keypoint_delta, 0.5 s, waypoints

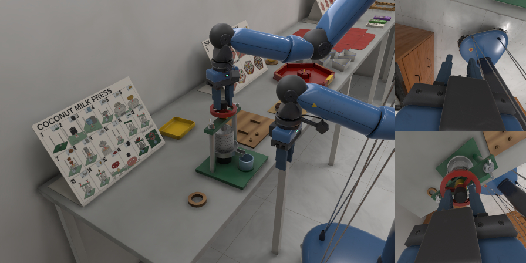R 55 539 1018, 0 100 0, 85 0 52, 37. L 213 613 789, 0 100 0, 57 0 82, 34. Base. Camera 788, -3 54 84, 100 6 0

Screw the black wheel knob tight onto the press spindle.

R500500500557500473442500526 L500501500 B500500500
